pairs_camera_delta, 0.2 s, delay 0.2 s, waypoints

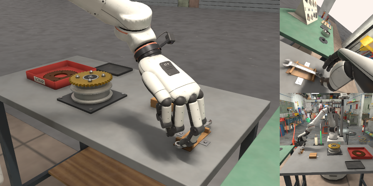R 94 98 666, 4 93 36, 64 26 -72, 33, tips 22 40 177, 34 93 178, 9 94 178, -14 57 94, -30 56 84. Base. Camera 409, -1 -92 -39

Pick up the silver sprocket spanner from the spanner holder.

position x=+5 y=+7 z=+8 rotation rx=+0.1 ry=+2.7 rz=+1.2 grip=+1 thumb thumb_x=+0 thumb_y=+0 thumb_z=+0 index index_x=+0 index_y=+0 index_z=+0 middle middle_x=+0 middle_y=+0 middle_z=+0 ring ring_x=+0 ring_y=+0 ring_z=+0 little little_x=+0 little_y=+0 little_z=+0 | base forward=+0 left=+0 turn_left=+0.0
